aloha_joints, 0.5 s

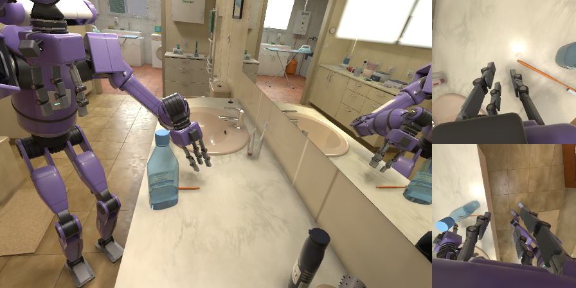R joints 151 75 -94 118 -56 89 133, 450 -99 1189, 0 0 -100, -88 -47 0, 60. L joints 50 41 -8 119 26 -115 22, 583 259 910, 37 20 -91, -9 -96 -26, 30. Torso joints 427. Camera 1050 -301 1413, -50 71 -49, 78 62 9
[0.876, 0.720, -0.145, 2.077, 0.462, -2.010, 0.392, 0.23, 2.635, 1.307, -1.643, 2.052, -0.980, 1.554, 2.320, 0.47, 0.427]

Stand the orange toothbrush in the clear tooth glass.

[0.952, 0.814, -0.244, 2.150, 0.929, -2.016, 1.301, 0.23, 2.637, 1.307, -1.642, 2.051, -0.979, 1.556, 2.320, 0.47, 0.426]
